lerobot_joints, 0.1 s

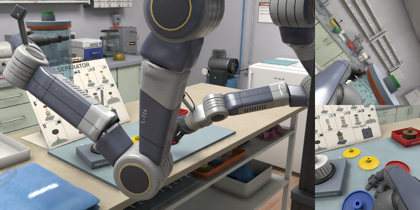R joints 92 34 -132 101 -20 -41 116, 460 -141 67, 38 52 -77, 81 -59 0, 25, tips 15 19 125, 15 74 125, 6 44 74, -10 40 66, -21 39 59. L joints 16 19 6 103 73 -58 38, 560 174 426, 34 -93 12, -94 -34 0, 94, tips 14 7 124, 20 -101 126, 4 -102 126, -13 -101 122, -28 -103 103. Torso joints 735. Base. Camera -280 663 515, 65 -70 -28, -73 -68 0
{"right_j1.pos": 91.8, "right_j2.pos": 34.0, "right_j3.pos": -132.4, "right_j4.pos": 100.6, "right_j5.pos": -20.5, "right_j6.pos": -40.5, "right_j7.pos": 116.0, "right_grip.pos": 26, "right_thumb_x.pos": 15.0, "right_thumb_y.pos": 18.6, "right_thumb_z.pos": 124.9, "right_index_x.pos": 15.4, "right_index_y.pos": 74.3, "right_index_z.pos": 125.3, "right_middle_x.pos": 6.5, "right_middle_y.pos": 43.6, "right_middle_z.pos": 73.9, "right_ring_x.pos": -9.8, "right_ring_y.pos": 40.3, "right_ring_z.pos": 65.7, "right_little_x.pos": -21.3, "right_little_y.pos": 38.9, "right_little_z.pos": 59.4, "left_j1.pos": 16.1, "left_j2.pos": 18.6, "left_j3.pos": 6.0, "left_j4.pos": 102.9, "left_j5.pos": 73.3, "left_j6.pos": -58.1, "left_j7.pos": 37.7, "left_grip.pos": 98, "left_thumb_x.pos": 14.4, "left_thumb_y.pos": 7.4, "left_thumb_z.pos": 124.4, "left_index_x.pos": 20.2, "left_index_y.pos": -100.9, "left_index_z.pos": 125.6, "left_middle_x.pos": 3.7, "left_middle_y.pos": -101.9, "left_middle_z.pos": 125.8, "left_ring_x.pos": -13.0, "left_ring_y.pos": -101.5, "left_ring_z.pos": 121.7, "left_little_x.pos": -28.0, "left_little_y.pos": -103.2, "left_little_z.pos": 102.9, "t1.pos": 735.2, "forward.pos": 0.0, "left.pos": 0.0, "turn_left.pos": 0.0}

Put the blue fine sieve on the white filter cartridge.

{"right_j1.pos": 91.5, "right_j2.pos": 33.5, "right_j3.pos": -132.1, "right_j4.pos": 100.0, "right_j5.pos": -20.6, "right_j6.pos": -40.4, "right_j7.pos": 115.9, "right_grip.pos": 25, "right_thumb_x.pos": 14.9, "right_thumb_y.pos": 21.7, "right_thumb_z.pos": 124.4, "right_index_x.pos": 15.4, "right_index_y.pos": 72.3, "right_index_z.pos": 125.3, "right_middle_x.pos": 6.5, "right_middle_y.pos": 44.0, "right_middle_z.pos": 73.8, "right_ring_x.pos": -9.9, "right_ring_y.pos": 40.4, "right_ring_z.pos": 65.6, "right_little_x.pos": -21.0, "right_little_y.pos": 39.0, "right_little_z.pos": 59.0, "left_j1.pos": 16.1, "left_j2.pos": 18.6, "left_j3.pos": 6.0, "left_j4.pos": 103.1, "left_j5.pos": 73.4, "left_j6.pos": -58.0, "left_j7.pos": 37.9, "left_grip.pos": 83, "left_thumb_x.pos": 16.4, "left_thumb_y.pos": -29.5, "left_thumb_z.pos": 126.4, "left_index_x.pos": 20.3, "left_index_y.pos": -82.1, "left_index_z.pos": 128.4, "left_middle_x.pos": 4.2, "left_middle_y.pos": -90.0, "left_middle_z.pos": 126.9, "left_ring_x.pos": -12.7, "left_ring_y.pos": -95.2, "left_ring_z.pos": 122.6, "left_little_x.pos": -27.6, "left_little_y.pos": -103.8, "left_little_z.pos": 102.7, "t1.pos": 735.3, "forward.pos": -0.1, "left.pos": -0.1, "turn_left.pos": 0.0}
